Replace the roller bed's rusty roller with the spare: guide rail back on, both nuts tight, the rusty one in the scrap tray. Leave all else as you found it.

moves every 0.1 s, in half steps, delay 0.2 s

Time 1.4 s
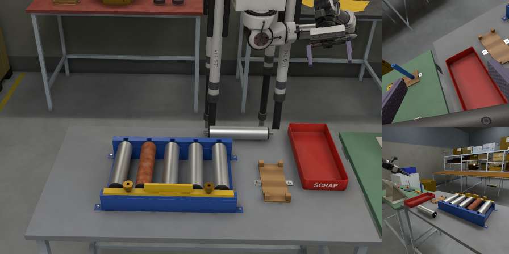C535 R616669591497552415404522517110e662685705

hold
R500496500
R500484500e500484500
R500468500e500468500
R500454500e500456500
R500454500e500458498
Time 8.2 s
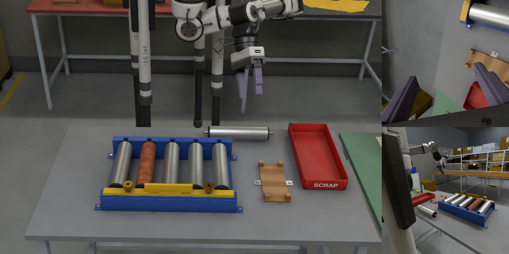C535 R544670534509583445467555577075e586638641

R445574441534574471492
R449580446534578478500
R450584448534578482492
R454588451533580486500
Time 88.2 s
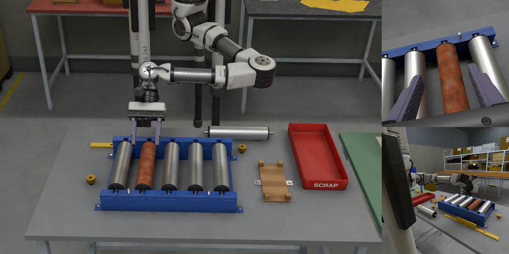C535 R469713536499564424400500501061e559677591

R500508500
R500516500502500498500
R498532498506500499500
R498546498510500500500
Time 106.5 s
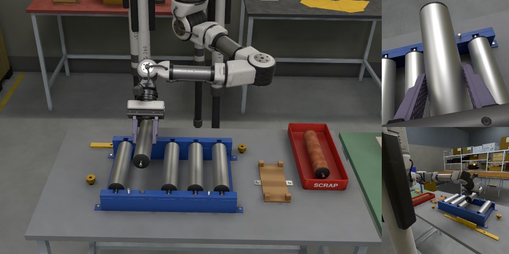C535 R469711535500567426400500500048e559675590

R500528500
R500540500500500498500
R500546498
R500546498
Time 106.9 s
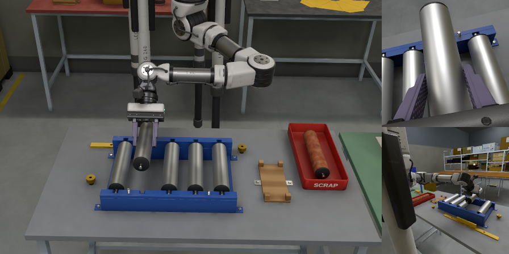C535 R469715535500567426400500500048e559676590

R500542500
R500536502e498512502
R500528502
R500522502
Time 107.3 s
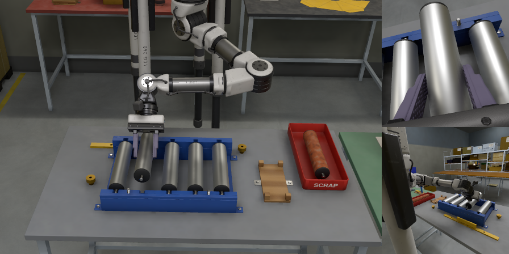C535 R469725534500567426400501500048e558681590

R501514506
R501506508
R501506508500500500500
R499510506504500501500
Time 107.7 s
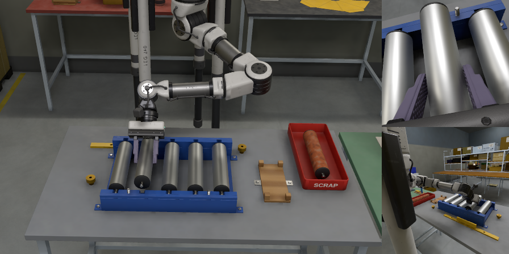C535 R469730535500567426400501500048e558683591

R499516504508500499500
R500518502510500500500
R500518500508500499500
R500514498506500501500
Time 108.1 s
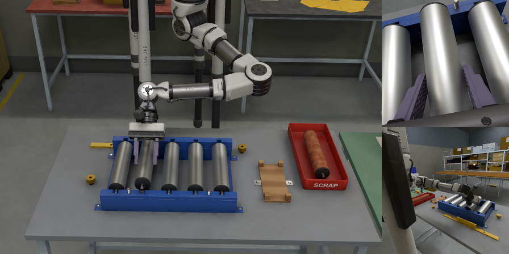C535 R469734536500570429400501500048e558685591

R500510498
R500504498
R500502500
R500502500502500498500
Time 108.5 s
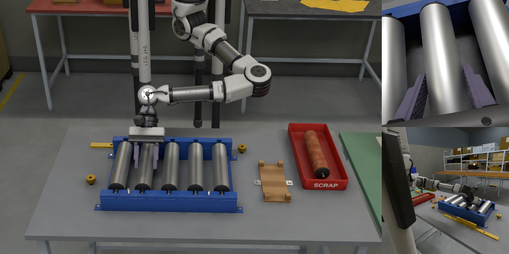C535 R469736536500573431400500500048e558686591

hold
hold
R500504500502500500515
hold
hold
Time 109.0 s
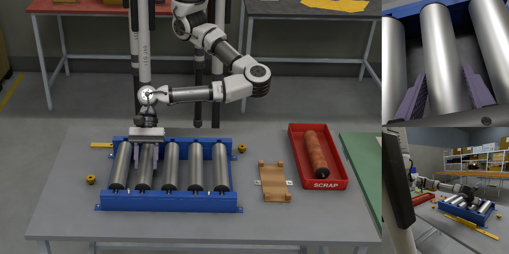C535 R469736536500573431400501500048e557686591

hold
hold
hold
hold
hold
